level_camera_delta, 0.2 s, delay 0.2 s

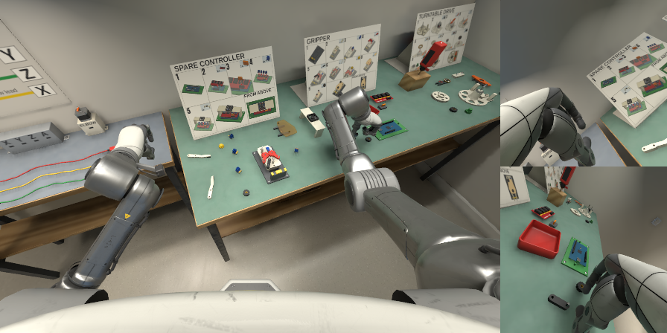R 465 637 608, 6 100 1, 99 -6 16, 11, tips 17 32 122, 18 70 124, 7 47 80, -11 43 71. L -308 490 423, -9 87 49, 15 50 -86, 6, tips 17 -35 122, 18 -67 124, 7 -47 80, -11 -44 71. Base. Head 0 55. Camera 1531, 0 82 57, 100 0 0

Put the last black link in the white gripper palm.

R498510509500500500500t500500500i500500500m500500499r500500500 L500500501500500500499t500500500i500500500m500500500r500500499 B500500500 E501500
